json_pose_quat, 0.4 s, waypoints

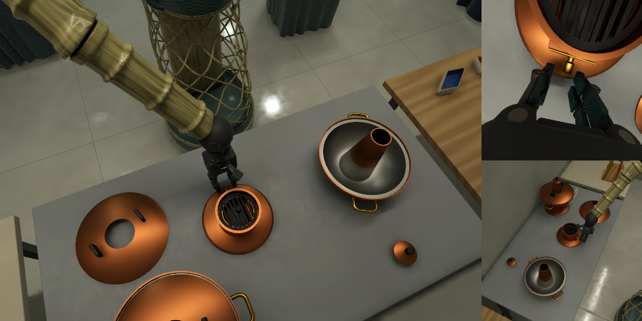R 752 -203 46, 14 0 -99, -1 -100 0, 38. Base. Camera 1075 -312 882, -39 20 -90, 42 91 2
{"arm": {"position": [0.752, -0.203, 0.046], "rotation": [0.001, -0.997, 0.006, -0.071], "gripper": 0.038}, "base": [0.000, 0.000, 0.000]}

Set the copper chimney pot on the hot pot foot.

{"arm": {"position": [0.742, -0.138, 0.088], "rotation": [0.014, -0.993, -0.038, -0.112], "gripper": 0.059}}
